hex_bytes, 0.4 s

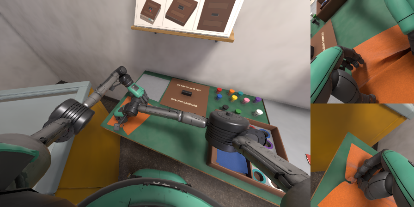R -195 545 300, -1 100 0, -88 -1 47, 0, tips 15 46 120, 24 55 126, 4 57 123, -12 52 122, -28 54 109. L -118 538 437, 0 100 -1, -89 1 46, 70, tips 15 -4 124, 21 -89 126, 4 -89 125, -13 -90 122, -28 -91 108. Base. Head 8 46. Camera 560, -1 78 62, 100 1 0

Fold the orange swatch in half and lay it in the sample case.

800800800800800800FFF8018117F38017FA80D8067F380180080080080080080080480A89180080080043C800800800800800800800800800800800800800800800800800800800800
